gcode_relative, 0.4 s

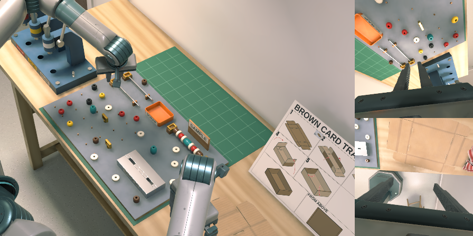R 463 -440 272, 0 0 -100, 0 -100 0, 128. L 629 270 153, 15 46 -87, -94 34 1, 24. Base. Camera -8 -986 1480, 40 54 -74, 84 -54 5

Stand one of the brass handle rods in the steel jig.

T1 G91 G1 X0.1 Y-0.3 Z-0.2
T2 G91 G1 X40.8 Y22.6 Z-56.3 A6.7 B-1.8 C16.4 S24.2
